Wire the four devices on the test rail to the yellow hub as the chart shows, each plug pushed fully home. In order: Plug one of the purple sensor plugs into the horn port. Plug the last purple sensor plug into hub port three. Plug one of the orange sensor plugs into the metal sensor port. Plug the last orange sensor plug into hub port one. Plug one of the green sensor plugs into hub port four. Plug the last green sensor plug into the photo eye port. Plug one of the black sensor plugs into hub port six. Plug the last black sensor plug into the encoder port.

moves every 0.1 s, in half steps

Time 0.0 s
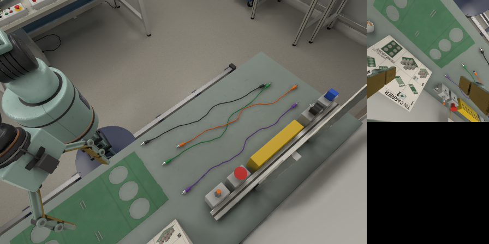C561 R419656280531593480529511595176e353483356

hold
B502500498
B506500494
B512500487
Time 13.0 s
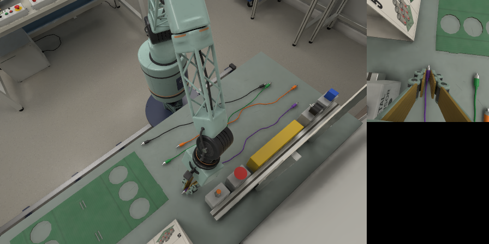C561 R486730296471593479441500580012e486564391

R502462502500488500500
R503458505500478500500
R509460509500472500500
R516462512500466500500
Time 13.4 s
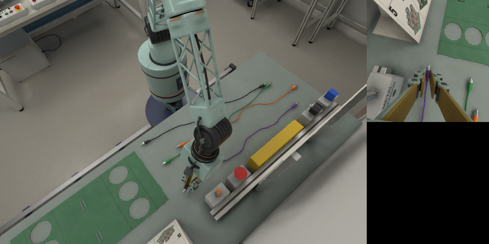C561 R487721297474593474429500571012e484558398

R522468517502464500500
R526472520502464498500
R529480524502464498500
R531482526500462498500
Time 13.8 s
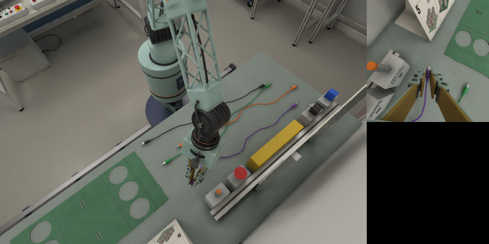C561 R492715302482593468413499549012e482551406

R533488527500462498500
R533492527502464498500
R534496529502464498500
R534496529502464498500
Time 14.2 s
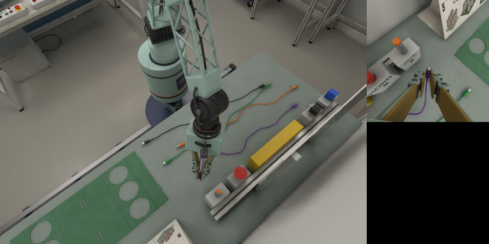C561 R500713308491593465402499522012e481547413

R534496529500462498500
R532502529502462498500
R535502527502462498500
R535502527502464498500
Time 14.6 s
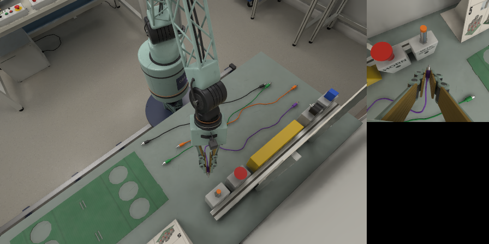C561 R507713314501593463400499494012e481545418

R535504525502464498500
R533506523502466498500
R534508519503466496500
R536510515501468496500
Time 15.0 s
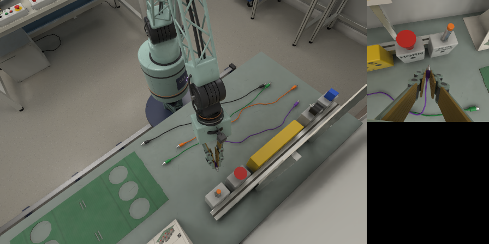C561 R515714319510593465405499468012e480544419

R535512509500468498500
R534516503502468498500
R531518498502468498500
R525516491500472498500
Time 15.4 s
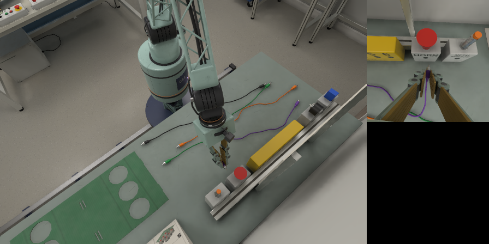C561 R522717320518593469416499446012e482546415

R517512490500480498500
R509508493501488496500
hold
hold
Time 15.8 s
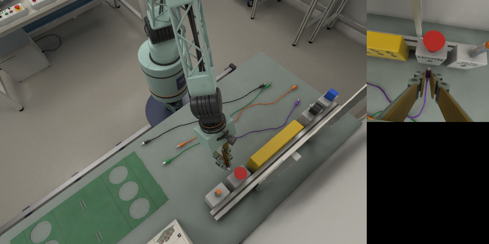C561 R524719318523593471422500438012e481548412

hold
hold
hold
R503500496500500502500
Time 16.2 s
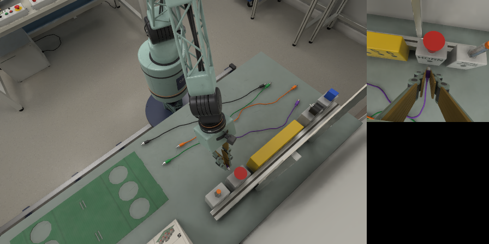C561 R524719318523593471421500438012e481548412

R505500493
R505500493
R505500493
R505500493
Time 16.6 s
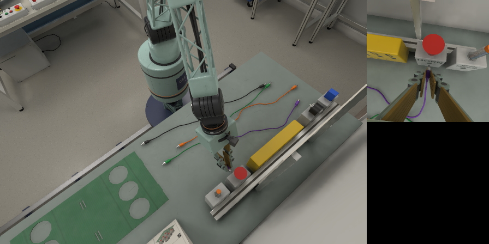C561 R526719316522593471421499438012e482548411

R507500493
R507500491
R507500491
R508500489
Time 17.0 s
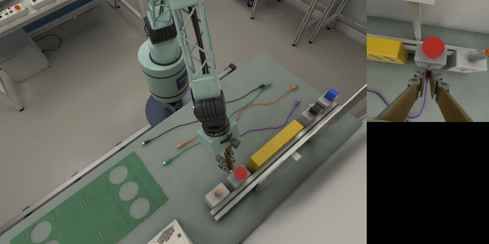C561 R527719315522593472421499438012e483549411

R510500487
R510500487
R510500487
hold
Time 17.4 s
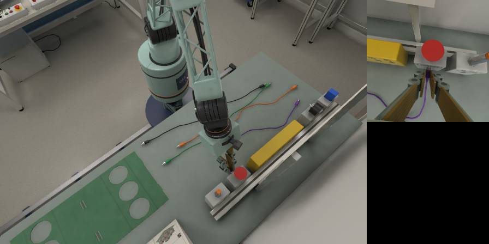C561 R528719314521594472421499438012e484550410

hold
R503500496
R500500498
R500500500
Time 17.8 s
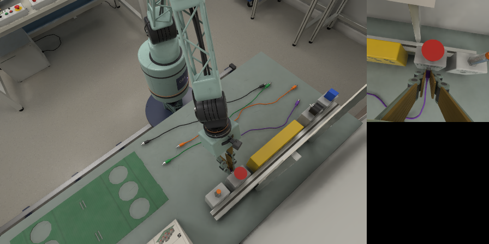C561 R528719314522593471422499438012e483550410

R498500502
hold
hold
R500500502502500500514
